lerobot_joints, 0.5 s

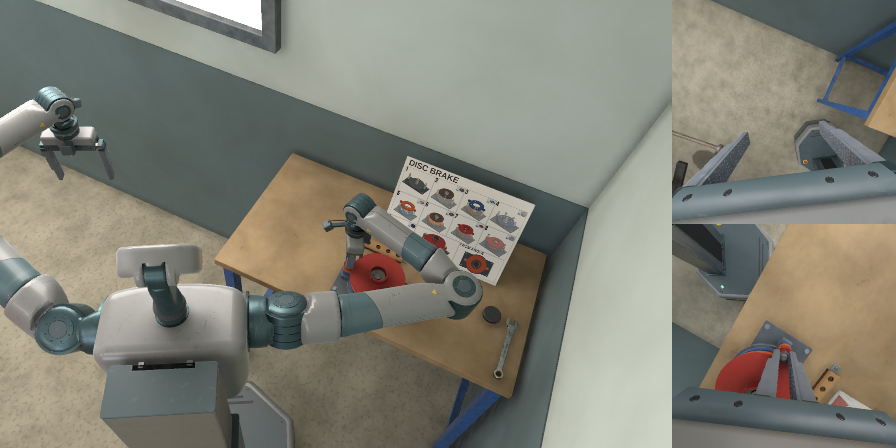R joints 64 87 -59 134 -88 94 -38, 380 -446 100, -1 0 -100, 100 -10 -1, 16. L joints 118 50 -102 97 -71 97 -133, 594 323 270, 0 0 -100, 0 -100 0, 128. Torso joints 668. Base. Camera -464 -218 1442, 59 -12 -80, -8 -99 8
{"right_j1.pos": 63.6, "right_j2.pos": 86.8, "right_j3.pos": -59.4, "right_j4.pos": 133.7, "right_j5.pos": -88.0, "right_j6.pos": 94.2, "right_j7.pos": -37.9, "right_grip.pos": 12, "left_j1.pos": 117.9, "left_j2.pos": 49.6, "left_j3.pos": -102.4, "left_j4.pos": 97.0, "left_j5.pos": -71.1, "left_j6.pos": 96.8, "left_j7.pos": -133.3, "left_grip.pos": 100, "t1.pos": 668.2, "forward.pos": 0.0, "left.pos": 0.0, "turn_left.pos": 0.0}

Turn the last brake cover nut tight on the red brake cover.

{"right_j1.pos": 63.1, "right_j2.pos": 86.7, "right_j3.pos": -59.5, "right_j4.pos": 133.3, "right_j5.pos": -88.2, "right_j6.pos": 93.7, "right_j7.pos": 35.2, "right_grip.pos": 6, "left_j1.pos": 117.7, "left_j2.pos": 49.5, "left_j3.pos": -102.5, "left_j4.pos": 96.9, "left_j5.pos": -71.3, "left_j6.pos": 96.7, "left_j7.pos": -133.4, "left_grip.pos": 100, "t1.pos": 669.9, "forward.pos": 0.1, "left.pos": 0.0, "turn_left.pos": 0.0}
